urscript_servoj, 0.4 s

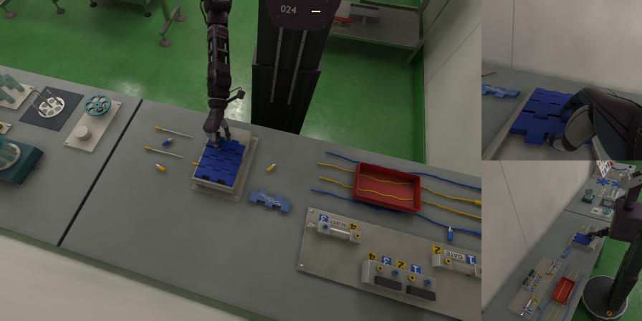R joints -42 18 -4 113 -25 -13 75, 287 -183 55, 42 37 -83, 87 -43 25, 25, tips 13 13 104, 12 65 105, 5 37 62, -8 34 56, -18 33 50. Torso joints 866. Base. Camera 706 -48 808, -43 -8 -90, -15 99 -2
servoj([-0.7334, 0.3115, -0.0664, 1.9770, -0.4326, -0.2263, 1.3143])
rq_move(176)
set_thumb([0.013, 0.013, 0.104])
set_index([0.012, 0.065, 0.105])
set_middle([0.005, 0.037, 0.062])
set_ring([-0.008, 0.034, 0.056])
set_little([-0.018, 0.033, 0.050])
set_torso([0.866])
set_base([0.000, 0.000, 0.0000])

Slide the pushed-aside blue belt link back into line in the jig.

servoj([-0.7120, 0.3208, -0.0754, 1.9717, -0.4229, -0.2416, 1.3137])
rq_move(182)
set_thumb([0.012, 0.015, 0.104])
set_ring([-0.008, 0.034, 0.055])
set_little([-0.017, 0.033, 0.050])
